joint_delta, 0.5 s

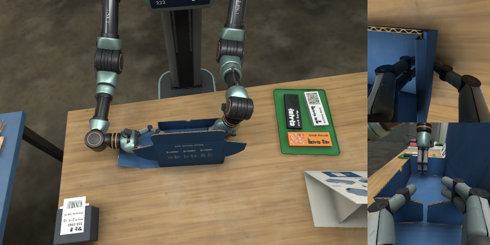R joints 41 10 41 89 -96 -15, 609 -104 86, 1 99 -14, 99 1 11, 43, tips 0 -31 145, 12 30 146, -12 30 147. L joints 36 -10 75 3 -110 -83, 584 117 25, -1 -19 -98, 0 98 -19, 16, tips 0 15 143, 12 -18 145, -12 -19 146. Torso joints 661. Base. Camera 952 6 922, -44 -3 -90, 5 100 -5

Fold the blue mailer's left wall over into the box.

R504500484498500495499t500500500i500500500m500498500 L505479476428510490484t500481492i500516495m500516495 B500500500
